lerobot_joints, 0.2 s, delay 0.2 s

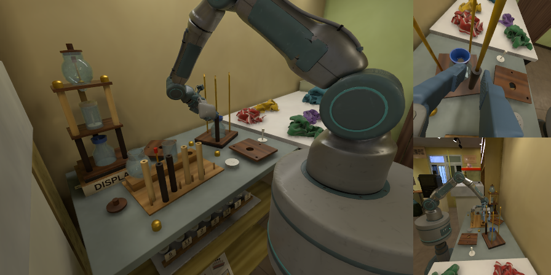R joints -30 45 96 -56 67 -42, 598 108 179, 24 -73 -63, -95 -32 0, 33. Torso joints 197. Base. Camera -227 411 453, 87 -27 -41, -32 -95 -6
{"j1.pos": -29.8, "j2.pos": 44.7, "j3.pos": 96.1, "j4.pos": -55.7, "j5.pos": 66.6, "j6.pos": -42.3, "grip.pos": 36, "t1.pos": 196.9, "forward.pos": 0.0, "left.pos": 0.0, "turn_left.pos": 0.0}

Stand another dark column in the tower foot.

{"j1.pos": -36.8, "j2.pos": 43.5, "j3.pos": 93.9, "j4.pos": -47.1, "j5.pos": 74.9, "j6.pos": -39.1, "grip.pos": 36, "t1.pos": 196.9, "forward.pos": 0.1, "left.pos": 0.0, "turn_left.pos": 0.0}
